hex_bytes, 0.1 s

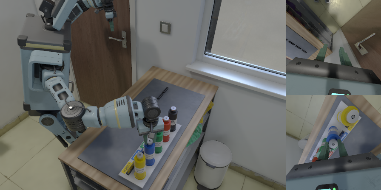R 32 841 682, 0 100 0, -97 0 -25, 27. L -213 667 1538, 8 100 1, -7 0 100, 39. Base. Camera 1025, 0 64 77, 100 0 0

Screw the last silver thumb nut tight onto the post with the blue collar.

8008008007FF7FDAA3D66800800800800800800A54800800800
